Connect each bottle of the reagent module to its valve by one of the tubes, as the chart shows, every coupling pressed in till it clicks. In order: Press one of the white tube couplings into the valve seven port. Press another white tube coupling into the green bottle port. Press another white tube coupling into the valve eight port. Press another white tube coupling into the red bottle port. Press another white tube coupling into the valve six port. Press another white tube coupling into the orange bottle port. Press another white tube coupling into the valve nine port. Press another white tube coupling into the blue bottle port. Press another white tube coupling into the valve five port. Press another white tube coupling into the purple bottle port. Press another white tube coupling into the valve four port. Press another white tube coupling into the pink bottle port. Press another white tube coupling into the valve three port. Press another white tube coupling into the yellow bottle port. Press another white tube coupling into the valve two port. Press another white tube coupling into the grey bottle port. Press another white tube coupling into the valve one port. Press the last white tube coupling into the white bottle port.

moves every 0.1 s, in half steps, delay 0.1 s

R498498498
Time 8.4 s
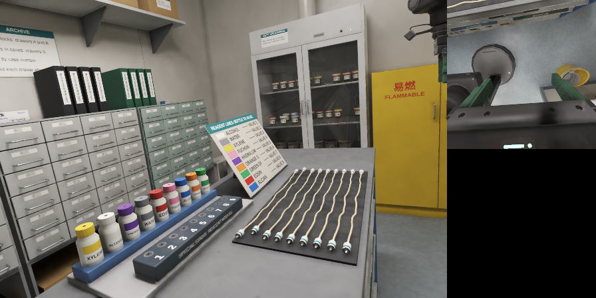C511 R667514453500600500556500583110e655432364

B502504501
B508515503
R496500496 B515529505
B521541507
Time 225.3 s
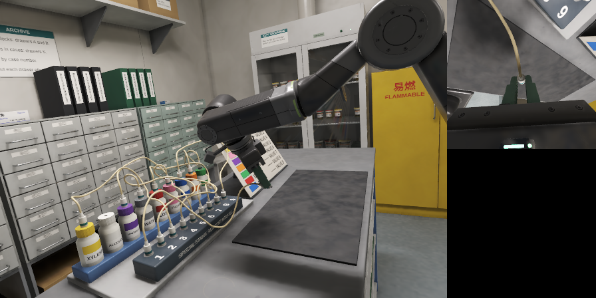C511 R519564421537590521485484598014e568489354

R410470467502516534500
R410472467502514534500
R410472467504514534500
R408474465504516534500
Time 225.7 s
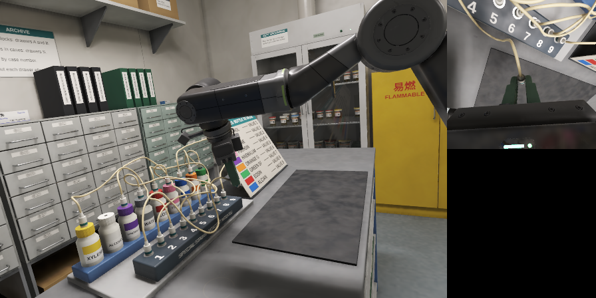C511 R499557413516597519501480598014e566489351

R406476465502516534500
R406478467502514536500
R407480469502514536500
R405482469502516534500
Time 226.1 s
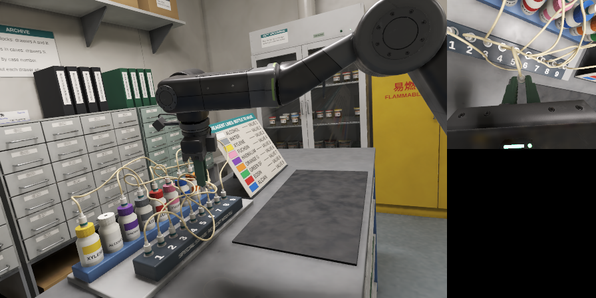C511 R478553406493598521517481597014e562491347

R403482471504516534500
R403484471504514534500
R405486471504514536500
R403490473502514536500
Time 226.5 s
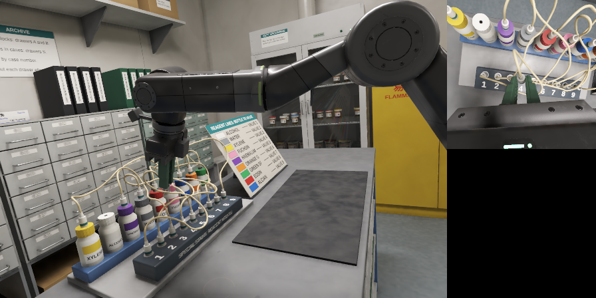C511 R457549399472593525533485593014e557494344

R405492475502516534500
R407498479504516534500
R411504481504514532500
R425508488505510528500
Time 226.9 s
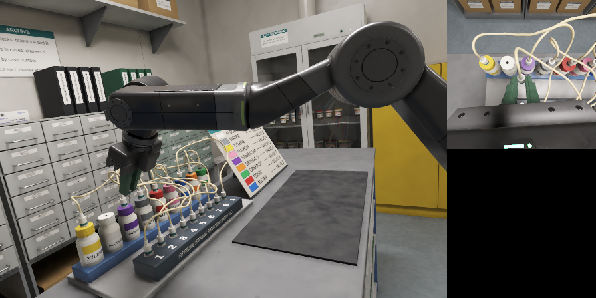C511 R436549394453583531547493588014e550500341

R442514497503508524500
R464512502501506516500
R482508503501504510500
R494504502
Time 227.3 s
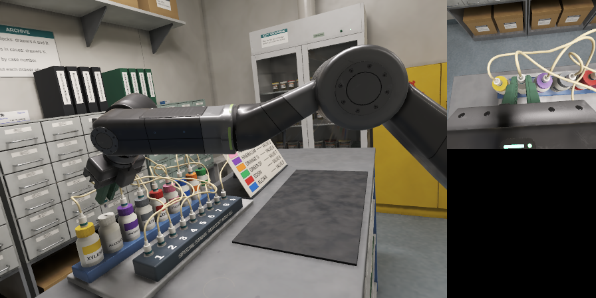C511 R424551392444575535552500585014e544506339

hold
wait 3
R504498502
hold
R504496502
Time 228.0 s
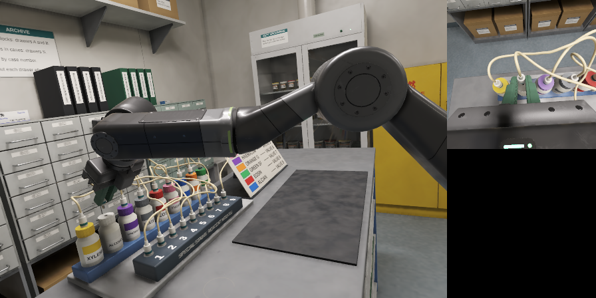C511 R424552393443574535553500585014e544506339

hold
hold
hold
R502512500
R502522500
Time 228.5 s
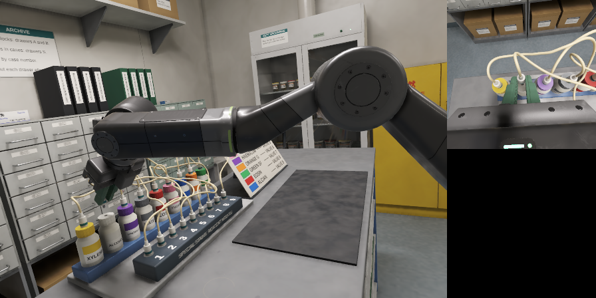C511 R424552393443574535553500585014e544506339

R502524500
R504520500
R504520498
R504520498
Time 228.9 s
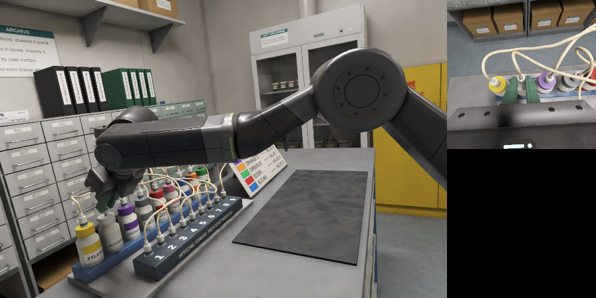C511 R424557393443574535552500585014e544506339

R504526498
R504530498
R504530500
R504528500
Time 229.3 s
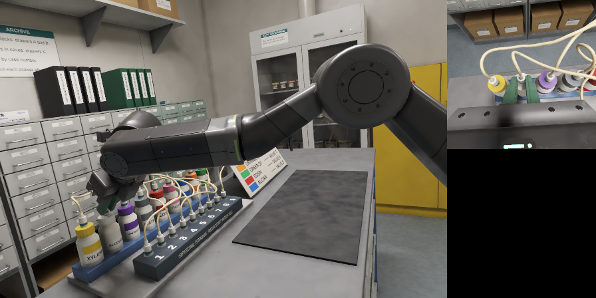C511 R424558393441572536552500585014e544506339

R504508500
R504496500
R504494498
hold
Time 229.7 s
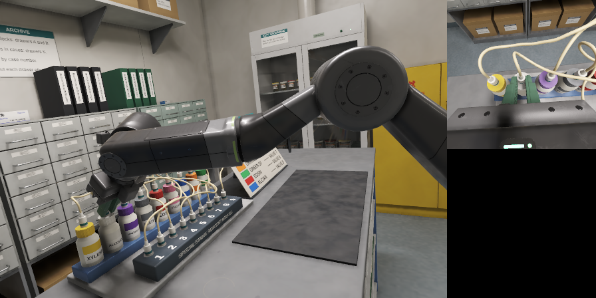C511 R424559393443574536552500585014e544506339

hold
R504494500500500500510
hold
hold
hold
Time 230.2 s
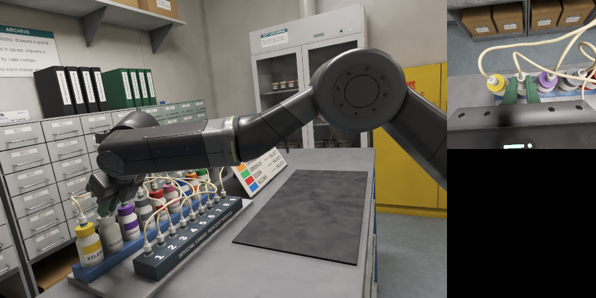C511 R424559393443574535553500585023e544506339

R506496498
R514488495
R529474489
R549460483
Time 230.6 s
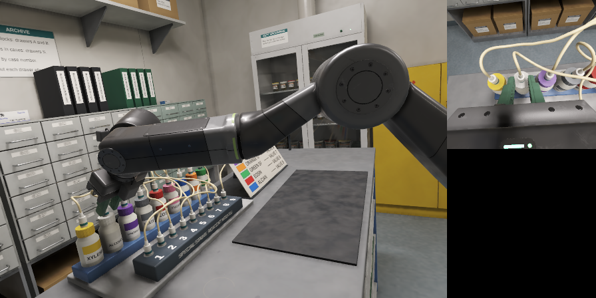C511 R425557392443574535553500585024e545505339

R567450481
R581446482498500498500
R589450483496500496540
R593456485496502494540
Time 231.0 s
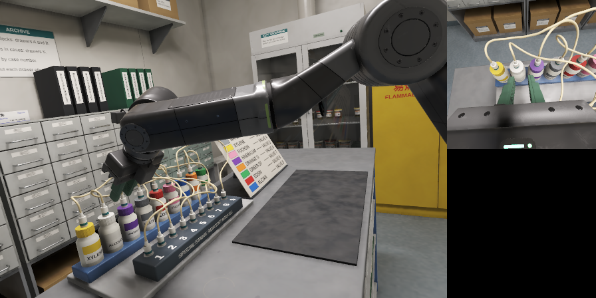C511 R438548389443574535552500585024e558492336

R595460489496502494540
R597464491496500494532
R601468491496500494500
R601470491496500494500
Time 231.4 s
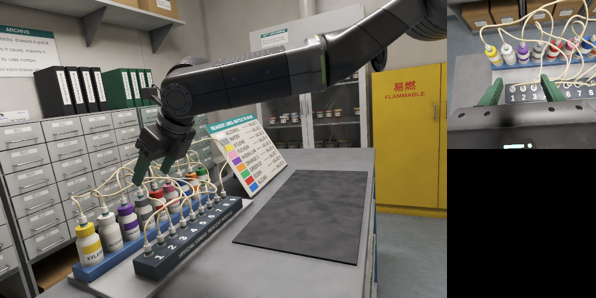C511 R459539386446577533553500585070e575480333

R599474489494500494500
R595478489496500494500
R579482488498500494500
R557488489498500496500
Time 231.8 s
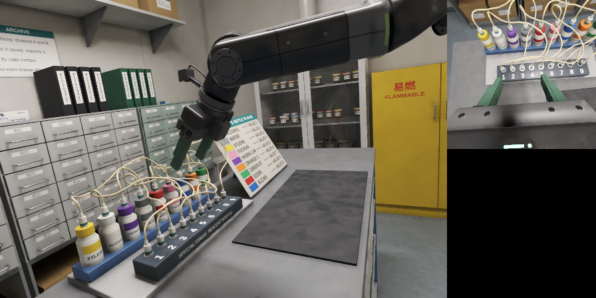C511 R480533384449580531553500585070e593472330

R532494494498500496500
R514498499
hold
hold
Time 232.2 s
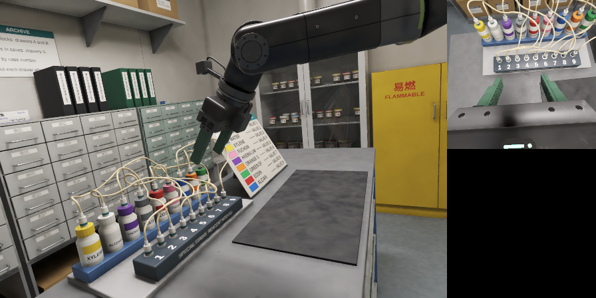C511 R488532382451582530553500585070e600470329

hold
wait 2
R500500498
hold
hold
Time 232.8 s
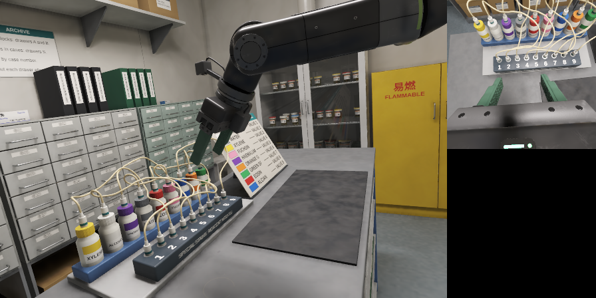C511 R487532382451582530553500585070e600470329

R502498500
hold
hold
hold
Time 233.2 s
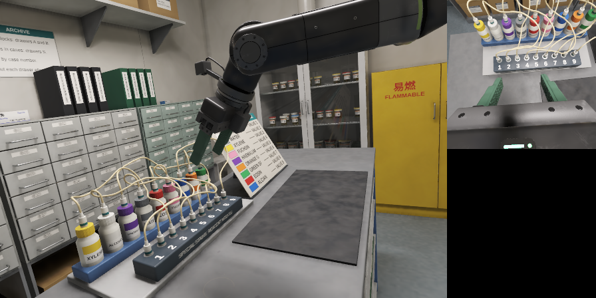C511 R487532382451582530553500585070e600470329

hold
hold
hold
hold
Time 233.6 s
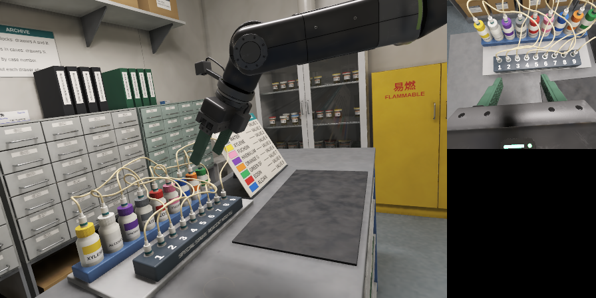C511 R487532382451582530553500585070e600470329

done
